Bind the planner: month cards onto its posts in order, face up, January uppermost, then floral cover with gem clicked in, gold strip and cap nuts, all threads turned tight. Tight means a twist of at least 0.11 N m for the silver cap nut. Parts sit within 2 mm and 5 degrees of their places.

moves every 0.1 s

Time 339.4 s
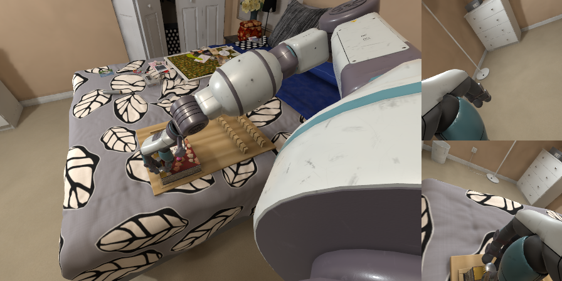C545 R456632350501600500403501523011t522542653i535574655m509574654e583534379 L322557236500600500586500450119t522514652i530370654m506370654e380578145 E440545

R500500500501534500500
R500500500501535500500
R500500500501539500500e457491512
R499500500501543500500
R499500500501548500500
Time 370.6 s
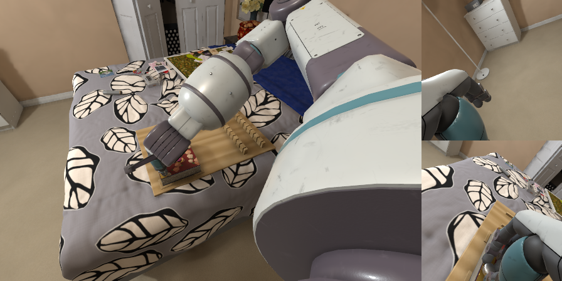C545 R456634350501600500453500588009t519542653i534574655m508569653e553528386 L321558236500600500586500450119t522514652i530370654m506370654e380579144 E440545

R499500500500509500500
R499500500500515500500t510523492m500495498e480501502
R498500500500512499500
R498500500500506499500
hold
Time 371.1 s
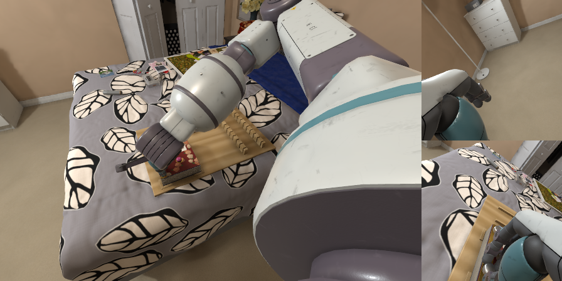C545 R456634350501600500466501594009t521542653i534574654m508570653e547528386 L321558236500600500586500450119t522514652i530370654m506370654e381579144 E440545

R499500501
R499500501500501500500
R499500501500508500500
R499500501500515500500
R499500500500512500500
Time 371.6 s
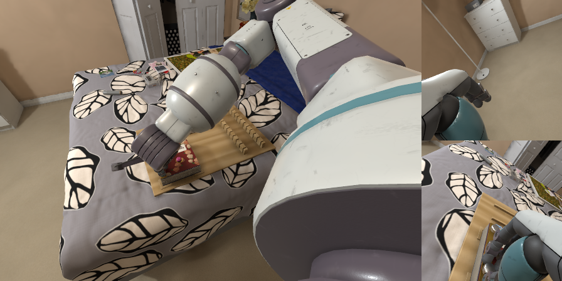C545 R456634350501600500476501597009t520542653i534574654m508570654e543528386 L321558236500600500586500450119t522514652i530370654m506370654e380579144 E440545

hold
R499500501
R499500501500501500500t510523492i496486495
R499500501500503500500
R499500501500509500500
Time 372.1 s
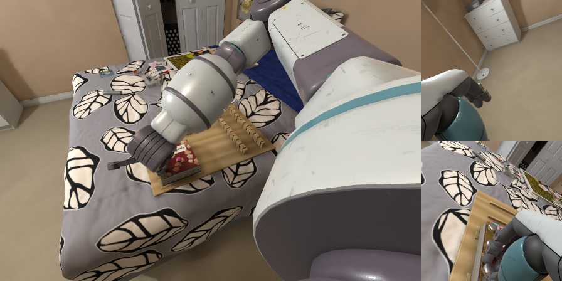C545 R456634349501600500481501598009t520542653i534574655m508571654e541528386 L321558236500600500586500450119t522514652i530370654m506370654e380579144 E440545

R499500501500515500500
R499500500500512500500
hold
Rt512523492i498484494m500497499
R498500501500501500500
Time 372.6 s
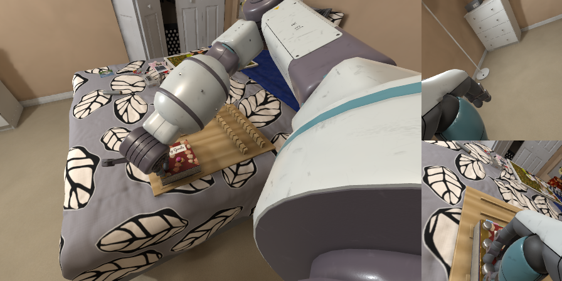C545 R456634349501600499494501600009t519542653i533575655m508569653e537528386 L321558236500600500586500450119t522514652i530370654m506370654e380579144 E440545

R498500501500502500500
R498500500500509500500
R498500500500515500500
R498501501500512500500
hold
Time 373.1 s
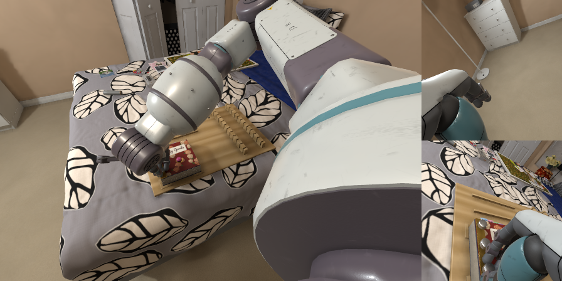C545 R456634349501600499509501600009t525542653i534574655m508570654e532528386 L321558236500600500586500450119t522514652i530370654m506370654e381579144 E440545

R499500501
hold
Rt504518494i498489496m500497498
Rt501506499i499496499m500499500
Rt500499500i500501500m500501500
hold
Ri500501500m500501500
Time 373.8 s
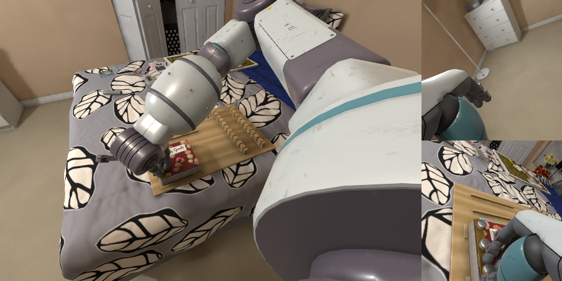C545 R456634350501600499509501600013t524539654i534575655m508571654e532528386 L321558236500600500586500450119t522514652i530370654m506370654e380579144 E440545

Rt501500500i500501500m500501500
Rt501498500i500503500m500503500
Rt500495499i500506500m500510500
Rt498495499m501511500
Rt497497500i500502500
R500499500t498500500m501502501
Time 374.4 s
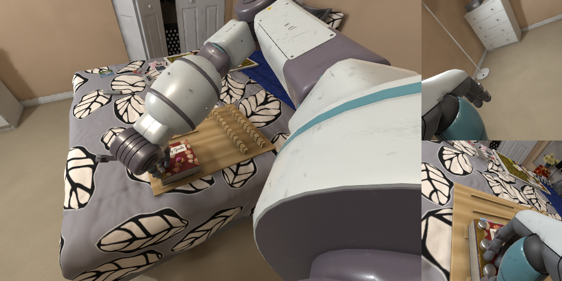C545 R456634350501600499509501600026t524535653i534581655m509581654e532528386 L321558236500600500586500450119t522514652i530370654m506370654e380579144 E440545

R500491500
R500480500t499499500i500502500m500501500
R501467500t499495500i500506500m500505500e513489499
R505459503t499491500i500509500m500508500e522486499
R521457513t500489500i500511500m500510500e549492499
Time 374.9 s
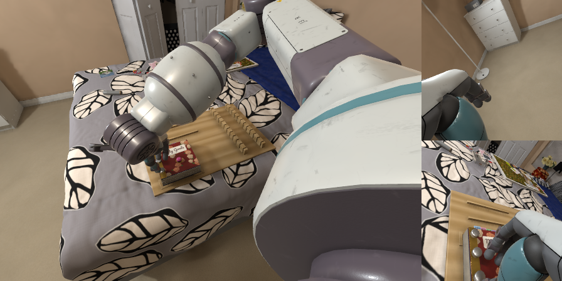C545 R456622350501600500509500600035t521530653i534586655m509586655e538524386 L321558236500600500586500450119t522514652i530370654m506370654e381579144 E440545

R538461524t500488500i500511500m500511500
R549470530t500489500i500511500m500511500
R550475531500499500500t500488500i500511500m500511500
R548479530t500488500i500511500m500511500
R546480529t500488500i500511500m500511500
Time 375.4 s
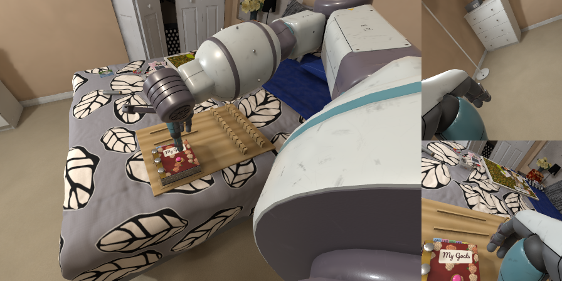C545 R478606363500600499508501600070t521513653i534603655m509603655e580531380 L321558236500600500586500450119t522514652i530370654m506370654e380579144 E440545

R538484524501500499500t500489500i500511500m500511500
R528489517t500489500i500511500m500511500
R515494510t500489500i500511500m500511500
Rt500489500i500511500m500511500
R500500501t500489499i499508500m500511500
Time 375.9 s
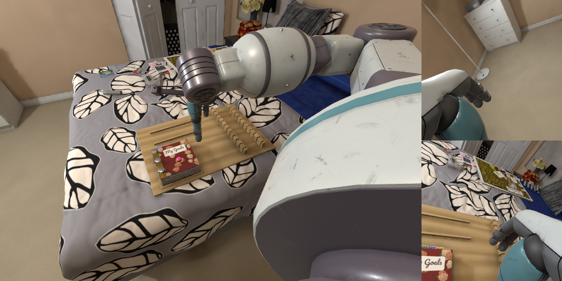C545 R491600371501600500508500600106t521495654i534622655m509621655e600544371 L321558236500600500586500450119t522514652i530370654m506370654e380579144 E440545

Rt501491499i499505500m500510500
Ri500505499
hold
Rt500499500
hold
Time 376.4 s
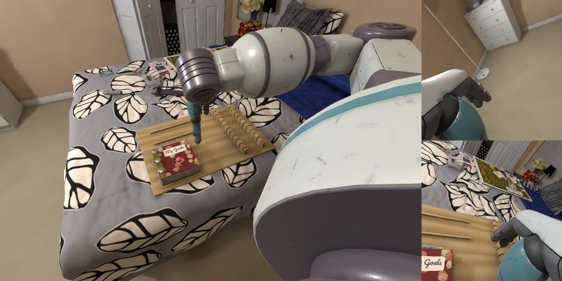C545 R491601371501600500508500600119t522486652i534629654m509630655e600543371 L321558236500600500586500450119t522514652i530370654m506370654e380579144 E440545

hold
hold
hold
hold
hold
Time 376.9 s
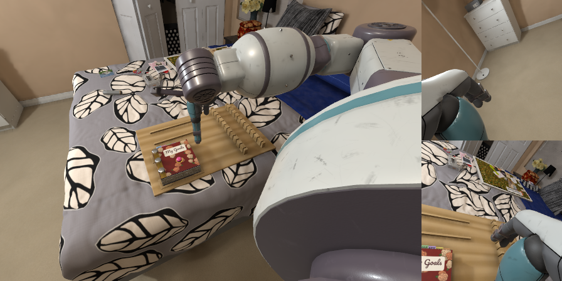C545 R491601371501600500508500600119t522486652i534629654m509631655e600543371 L321558236500600500586500450119t522514652i530370654m506370654e380579144 E440545

hold
hold
hold
